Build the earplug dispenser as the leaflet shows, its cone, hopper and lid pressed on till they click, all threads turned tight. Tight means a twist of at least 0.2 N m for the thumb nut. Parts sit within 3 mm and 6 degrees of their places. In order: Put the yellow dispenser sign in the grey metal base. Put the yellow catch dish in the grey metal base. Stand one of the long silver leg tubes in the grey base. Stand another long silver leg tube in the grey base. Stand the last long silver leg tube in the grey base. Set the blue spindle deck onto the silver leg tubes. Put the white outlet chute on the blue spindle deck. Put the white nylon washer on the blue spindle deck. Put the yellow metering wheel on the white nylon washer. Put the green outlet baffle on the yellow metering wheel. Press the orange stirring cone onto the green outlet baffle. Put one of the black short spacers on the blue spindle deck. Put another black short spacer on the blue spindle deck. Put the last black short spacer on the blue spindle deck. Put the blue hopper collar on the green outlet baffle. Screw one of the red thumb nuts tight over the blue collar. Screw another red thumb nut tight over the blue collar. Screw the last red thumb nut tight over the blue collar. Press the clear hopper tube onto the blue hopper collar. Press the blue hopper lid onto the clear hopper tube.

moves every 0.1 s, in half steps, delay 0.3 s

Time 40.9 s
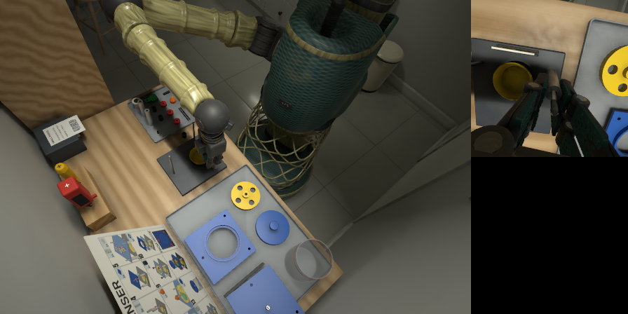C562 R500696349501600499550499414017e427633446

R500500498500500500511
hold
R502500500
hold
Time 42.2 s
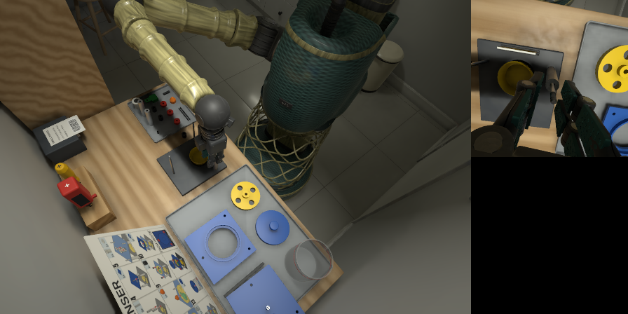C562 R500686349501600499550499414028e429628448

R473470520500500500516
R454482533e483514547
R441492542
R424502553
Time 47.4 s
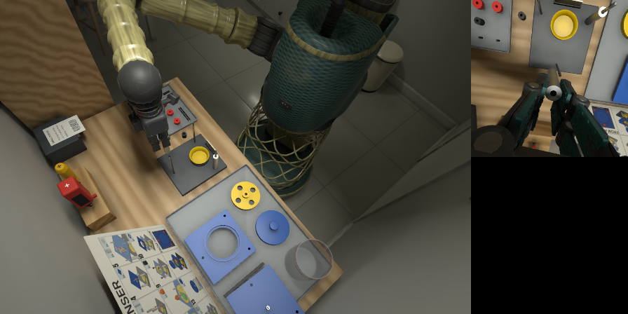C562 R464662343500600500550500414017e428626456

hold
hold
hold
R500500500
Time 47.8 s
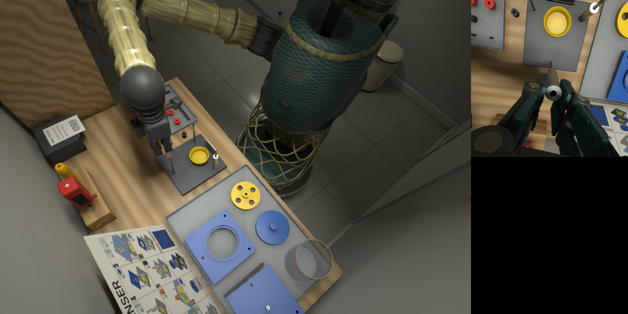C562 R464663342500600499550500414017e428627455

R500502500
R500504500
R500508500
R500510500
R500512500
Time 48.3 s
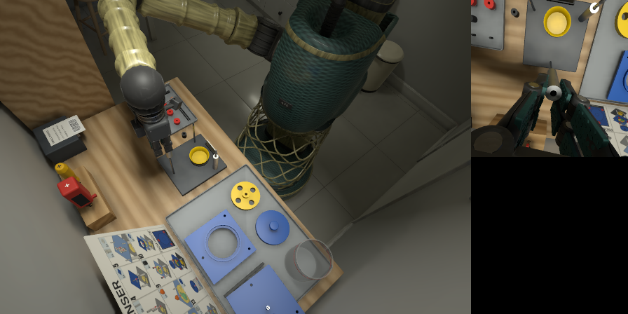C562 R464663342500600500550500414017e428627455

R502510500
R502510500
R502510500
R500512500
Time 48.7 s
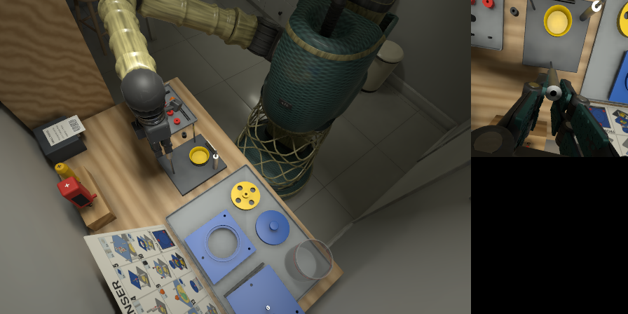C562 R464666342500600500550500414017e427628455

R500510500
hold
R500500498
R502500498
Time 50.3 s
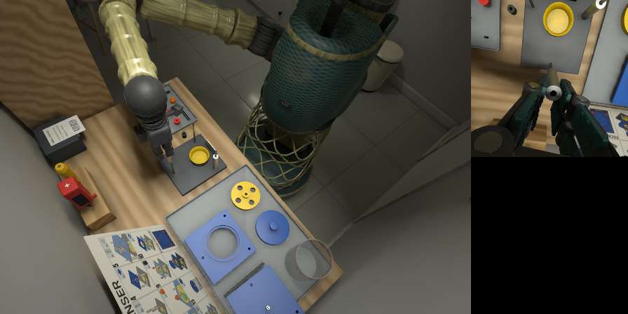C562 R464669342500600500550500414017e427629455

R500556498
R502572500
R502578500
R502572500
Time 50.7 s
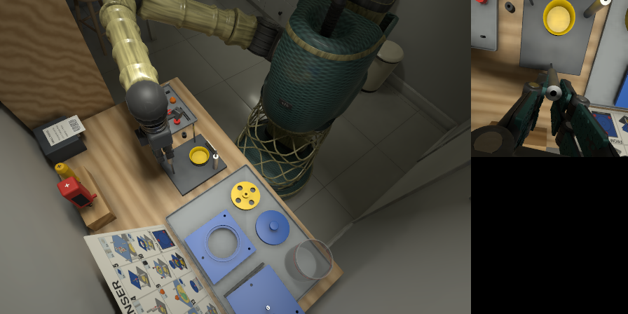C562 R464677342500600500550500414017e425632456

R502558500e490530497
R502542500
R500526500
R500512500
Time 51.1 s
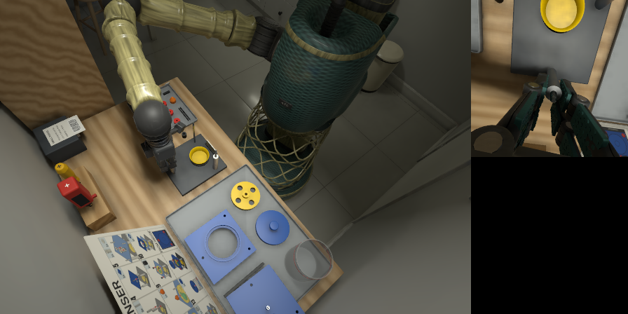C562 R464692342500600500550500414017e423638455

R502504500
hold
hold
R500500500500498500511
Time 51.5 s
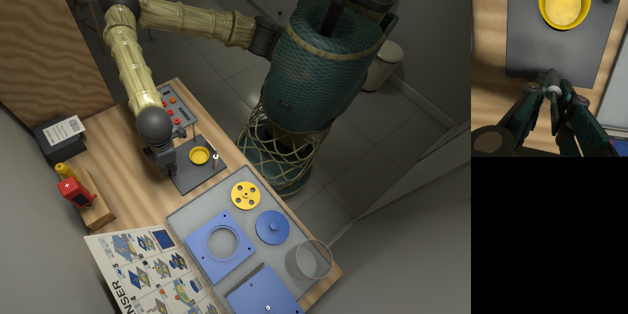C562 R464696342500600499550500414017e423640455

hold
hold
hold
hold
hold
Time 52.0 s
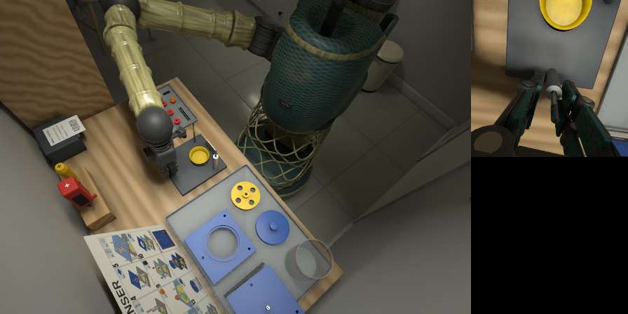C562 R464696342500600499551500414028e423640456

R502478498
R502456498
R502440500
R502434500
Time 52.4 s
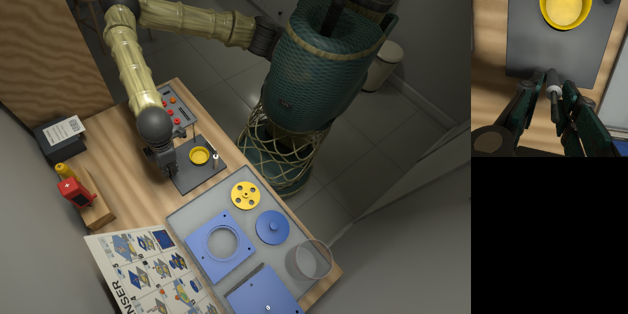C562 R464695342500600499551500414028e423639455

R500436500
R500442502
R495458514500502500500
R486472527500502500516
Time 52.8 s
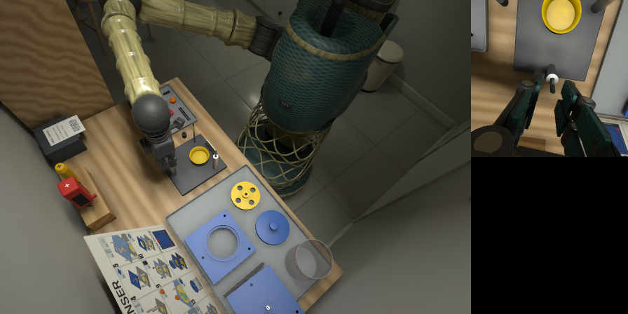C562 R464681342500600499551499414028e425633456

R475488544500502500500e489512543
R466498560502504500500
R457508575502506500500
R450514587500506500500
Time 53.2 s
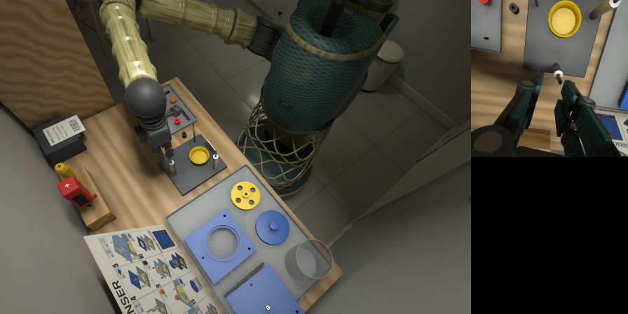C562 R461674348500600499550499413028e424632462

R447518595500506500500
R447522595502506500500
R449526593502506500500
R449526593502506500500
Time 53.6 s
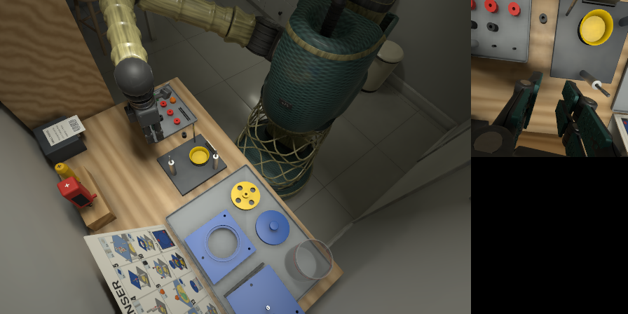C562 R450677366500600499546499411044e421638482

R447526595502506500500e503550598
R450528591502506500500
R456526579502506500500
R463522566500504500500
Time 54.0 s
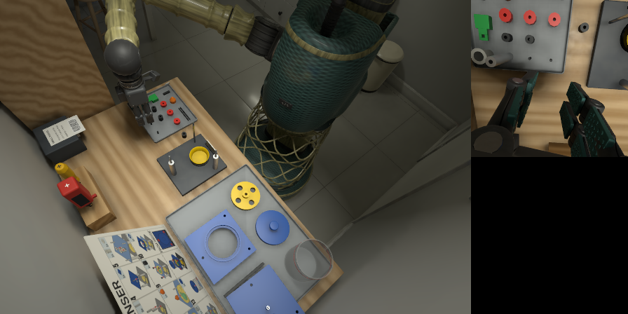C562 R439683387500600499542500409044e421647505

R473518548500504500500
R482514533
R491508515
R500502504502500500500
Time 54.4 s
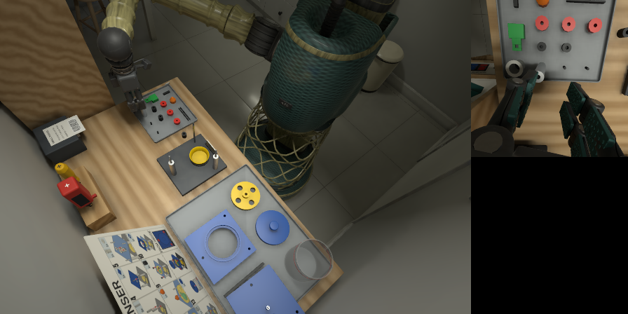C562 R430688402500600499538499408044e424655521

hold
hold
R500502500500500500486
R500510500
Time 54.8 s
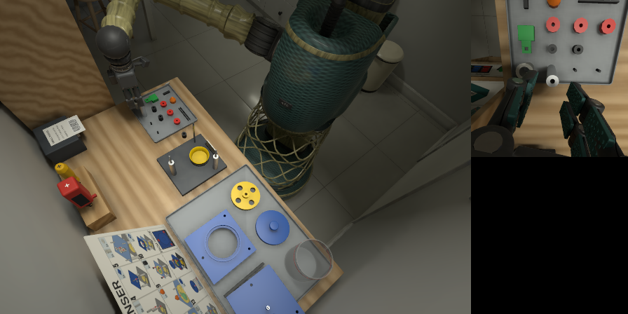C562 R429689404500600500538500408044e424656523

R502532500
R502552498
R500542498
R500520500
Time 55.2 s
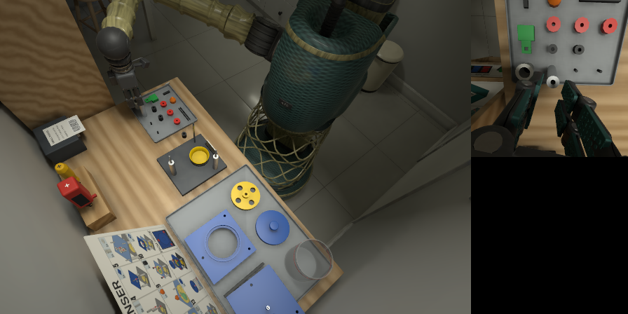C562 R429693405500600500538500408030e424657523

hold
hold
R502500498500500500470
hold
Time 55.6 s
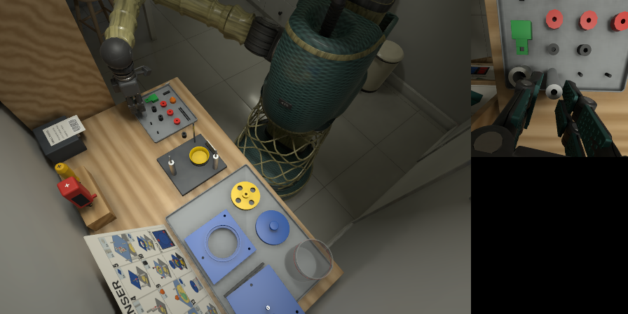C562 R429699405500600500538500408030e424659524

hold
R502498500
hold
hold
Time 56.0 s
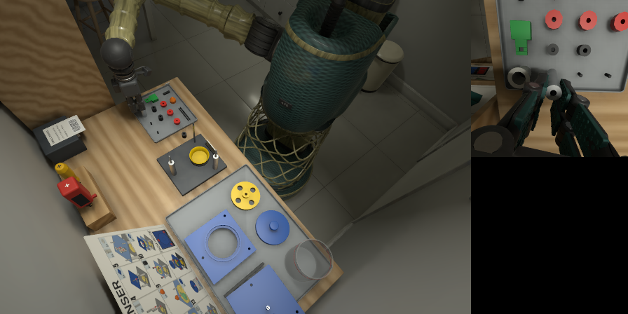C562 R429699404500600500538500408016e424659524

R502482500
R504462496
R525448486
R548444471
R569438459e490462445
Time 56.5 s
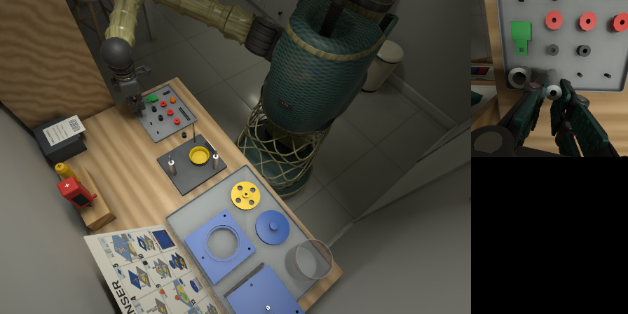C562 R429697405500600500538500408016e424658523

R582434452e491454435
R588434450e493450429
R590434448
R588438448
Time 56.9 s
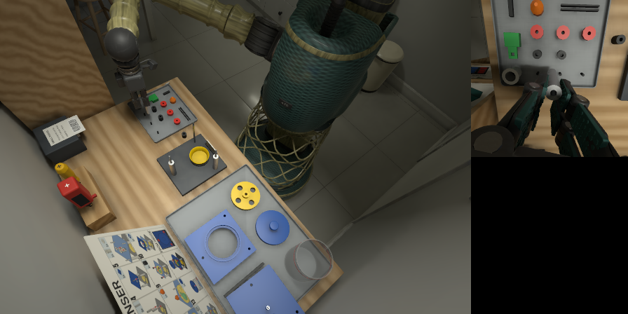C562 R441684397500600500538500408016e422649512

R588442448
R588448448
R586458450
R575474457500498498500e509464434
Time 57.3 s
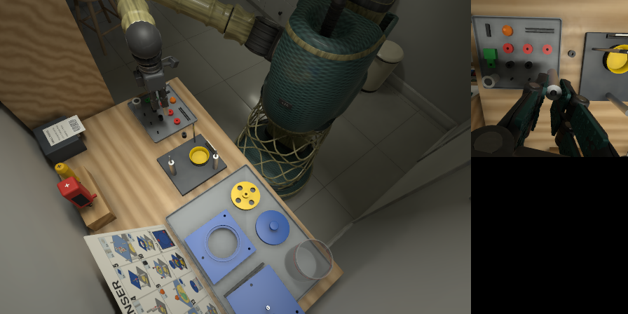C562 R460670386500600500538500408016e423636496

R557488466e506478448
R531500482e504490472
R510504495
R500504500
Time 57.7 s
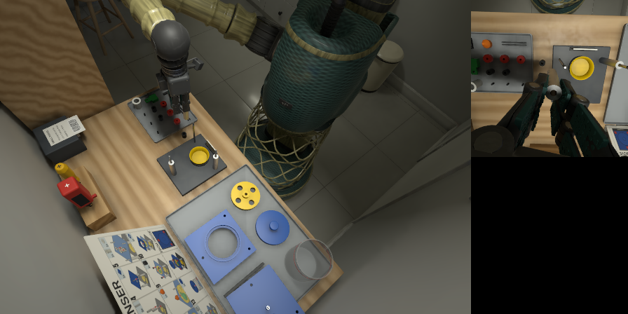C562 R477662376500600500539500408016e425627481

hold
hold
hold
hold
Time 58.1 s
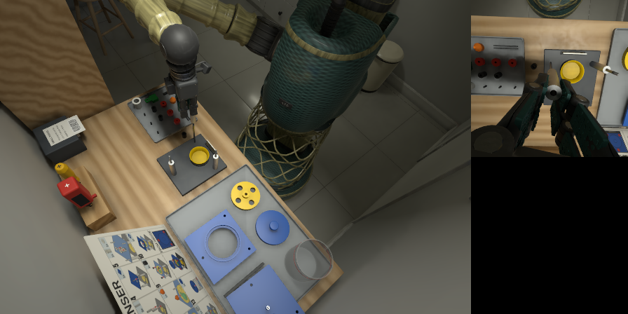C562 R480663375501600500539500408016e425627480

R500502500
R502504500
R502508500
R500510500
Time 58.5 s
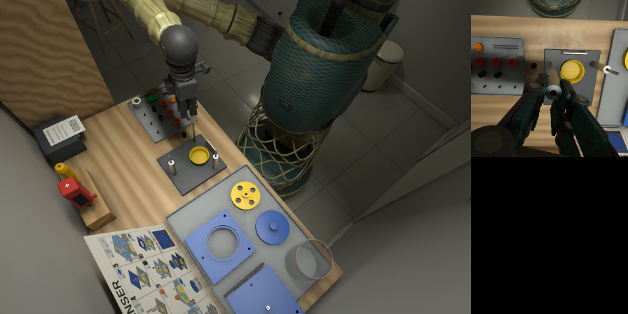C562 R480663375501600500539500408016e425627480

R500510500
R502510500
R502510500
R502510498
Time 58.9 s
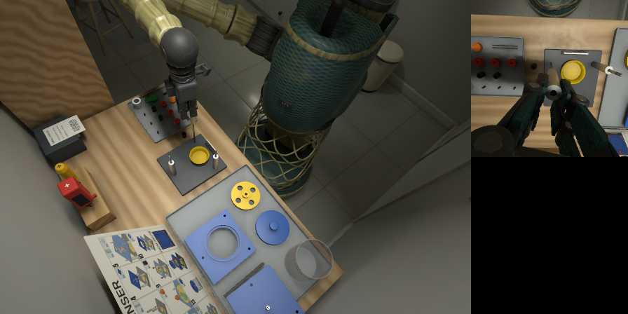C562 R480665375501600500539500408016e424628480

R500510500
R500508500
R500504500
R502502498
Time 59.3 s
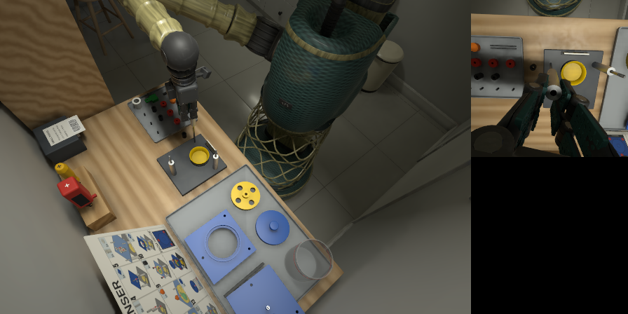C562 R480668375501600500539500408016e424629480

hold
R502500500
hold
R502502502
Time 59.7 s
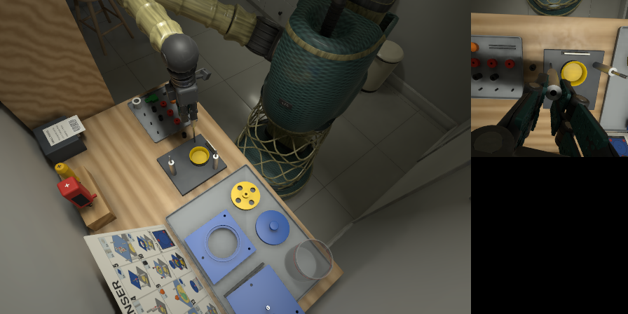C562 R480669375501600500539500408016e424629480

R500502502
hold
R500504500502500500500
R500506498
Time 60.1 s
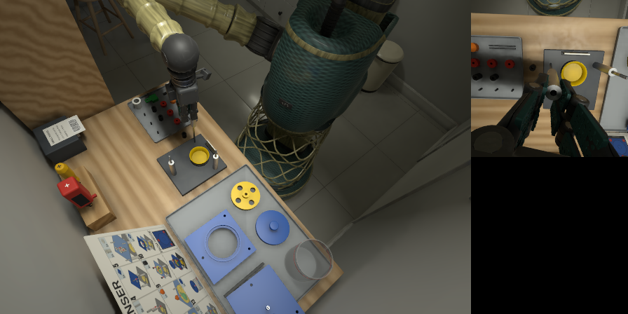C562 R480669375501600500539500408016e424629481

hold
hold
hold
R500502500
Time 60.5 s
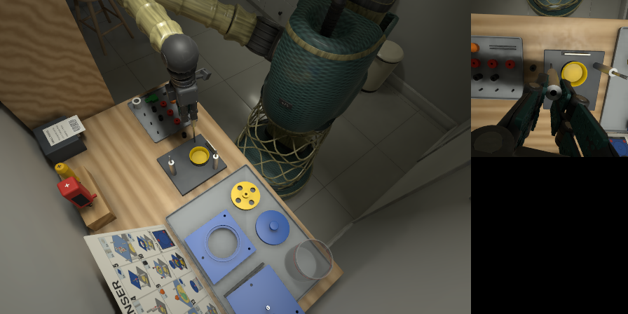C562 R480669375501600501539500408016e424629480

R500498500
hold
hold
R502500498
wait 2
R502500500
R502500502
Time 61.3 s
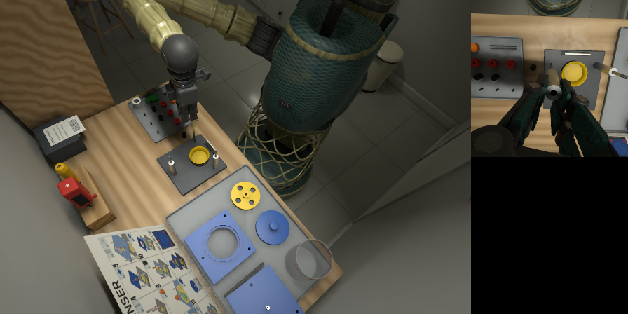C562 R480669375501600501539500408016e424629480

R500500502
hold
R498500500
R500500498
R502502498
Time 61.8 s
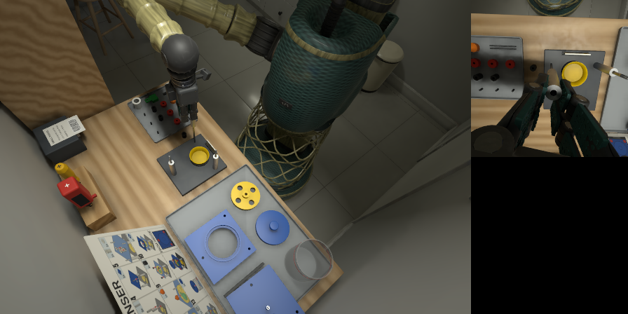C562 R480669375501600500539500408016e424629480

hold
hold
hold
hold
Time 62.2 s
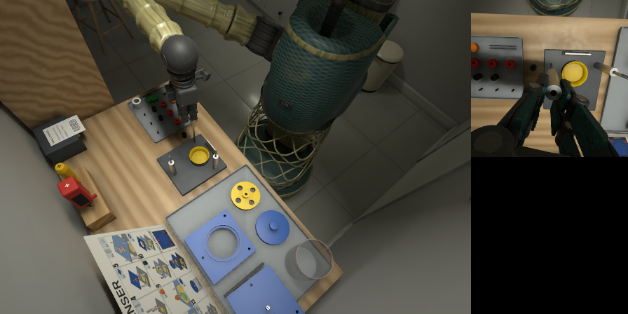C562 R480669375501600501539500408016e424629480

R502500500
R502502500
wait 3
R500514500
R500534500
R502556500
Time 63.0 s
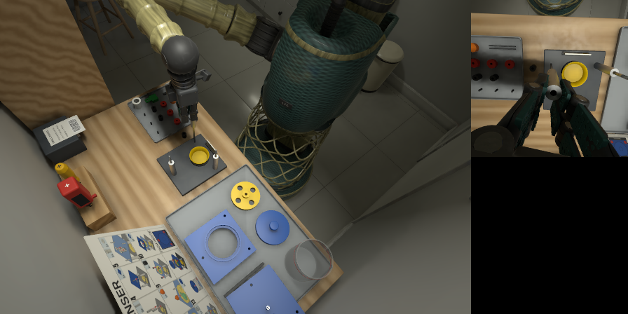C562 R480670375501600501539500408016e424629480

R502572500e488534499
R500576500
R500572500
R502556500
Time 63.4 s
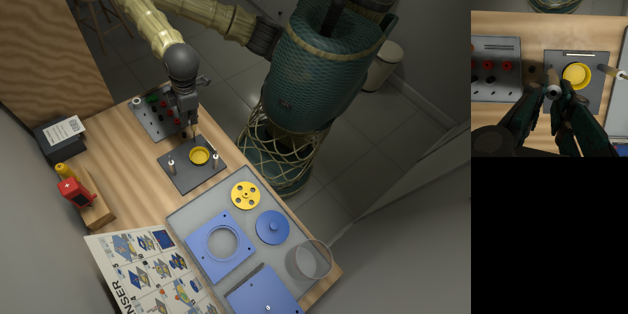C562 R480679375500600501539501408016e422634480

R502542500
R502526500
R502514500
hold
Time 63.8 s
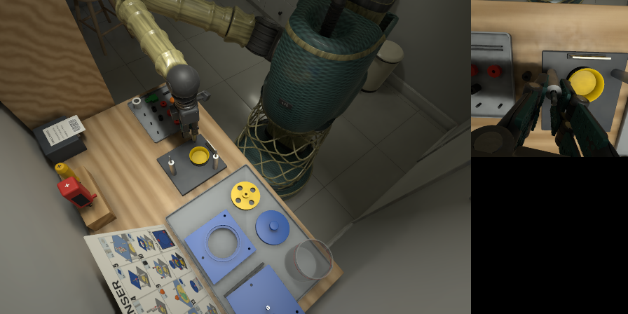C562 R480693375501600501539501408016e421639480

hold
hold
R502498500500500500512
hold
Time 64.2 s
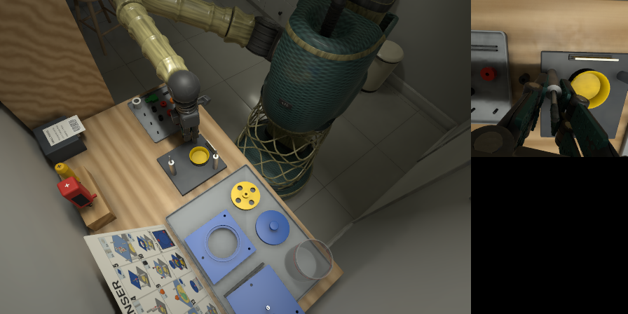C562 R480696375501600501539500408016e420640480

hold
hold
hold
hold
R500480500
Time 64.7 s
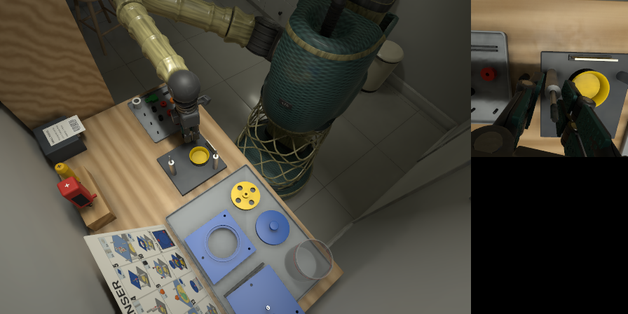C562 R480696375501600501539500408028e420640480

R500458500
R502442500
R502436498e506480498
R500436498
R502440496
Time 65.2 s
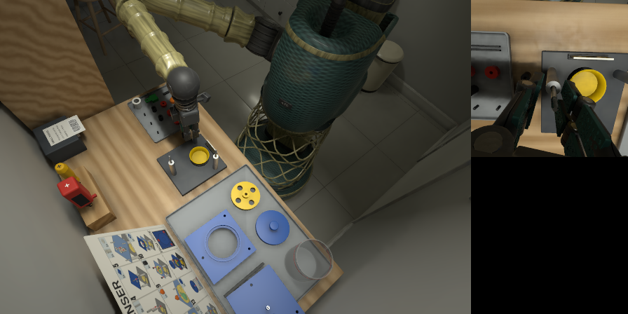C562 R480690375501600501539500408028e421636480

R509452483500506500500
R518466465500510500516
R526480444502516498500
R535490426502522498500
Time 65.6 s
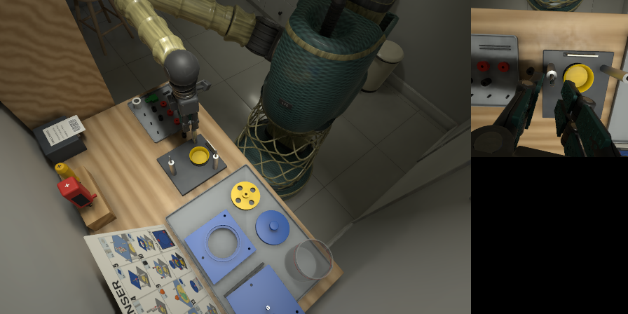C562 R480676374501600500538500408028e423631479

R545500405500528498500
R554504390498534498500e530474390
R556510384498536498500e536478384
R556514384498536498500e542480387
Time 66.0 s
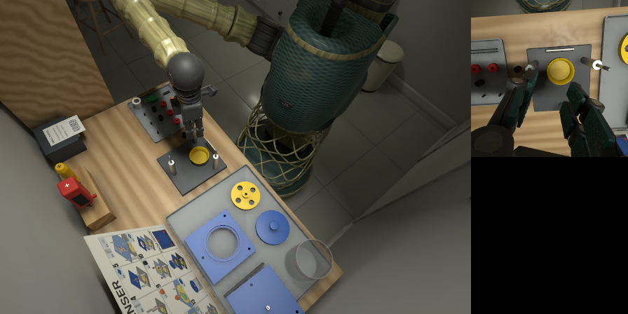C562 R486673361502600502525501403044e427624461

R556516384498536496500e546486389
R556518384498536496500e550492391
R554522382498536498500
R556522382496536498500
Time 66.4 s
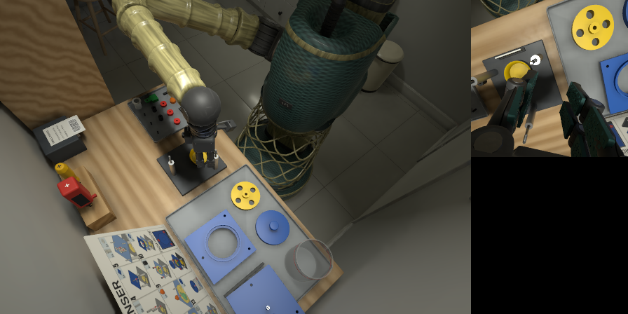C562 R499675335504600501498501400044e437620436

R556524384496536498500
R556524384496536498500
R554524382496536498500
R554524382494536498500
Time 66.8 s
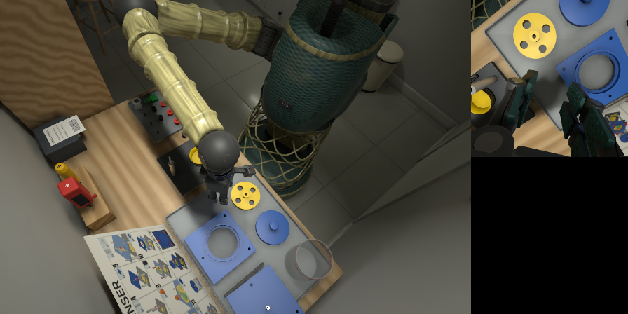C562 R511679309507600499471501404044e450619412

R554526384494536498500
R556524384494536498500
R556524382496536498500
R554522384496534500500
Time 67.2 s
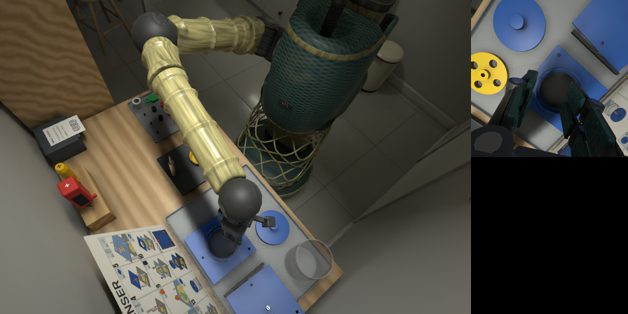C562 R523685284508600496446501416044e466622391

R545520399494530500500
R538518418494526500500
R526514438496520500500
R519510455496514500500
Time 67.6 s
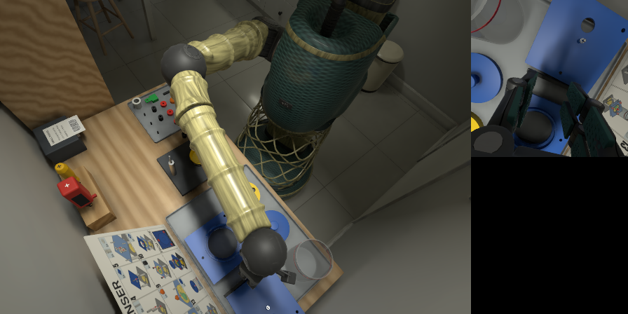C562 R535689258508599493426501432044e487629373

R510506477
hold
hold
R500500500
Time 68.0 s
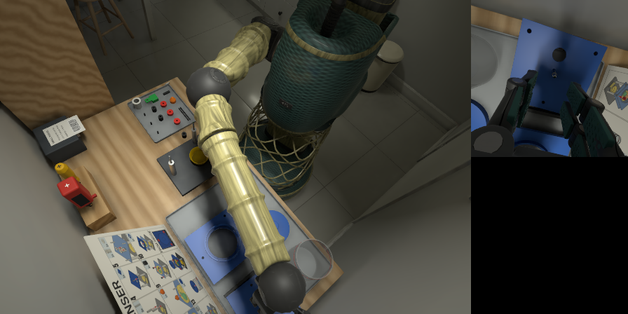C562 R540692246508599490418500443044e498633366

hold
hold
R500500502
hold
